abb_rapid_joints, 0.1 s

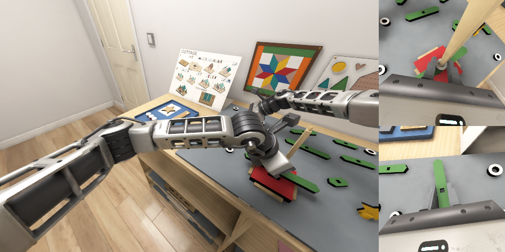R joints 95 37 -124 53 -18 49 -81, 629 -226 29, 30 64 -71, 90 -43 0, 25. L joints 73 -6 -82 92 -117 56 14, 341 -262 82, 8 -71 -70, -99 -11 0, 27. Torso joints 366. Base. Head 1 39. Camera 126 1 400, 77 1 -63, 1 -100 0
T_ROB_R: MoveAbsJ [94.5,37.4,-124.0,53.4,-18.1,49.3,-81.0], vmax, fine, tool0;
T_ROB_R: g_MoveTo 25.2;
T_ROB_L: MoveAbsJ [72.7,-6.2,-82.1,91.8,-117.3,55.7,14.0], vmax, fine, tool0;
T_ROB_L: g_MoveTo 26.8;
Set_torso [366.4];
Set_base [0.0,0.0,0.0];
Set_head [0.7,39.3];

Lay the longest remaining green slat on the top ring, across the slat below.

T_ROB_R: g_MoveTo 0.1;
T_ROB_L: MoveAbsJ [71.9,-6.1,-82.8,91.5,-118.0,55.0,13.9], vmax, fine, tool0;
T_ROB_L: g_MoveTo 17.0;
Set_base [-0.1,-0.1,0.0];
Set_head [0.8,39.3];
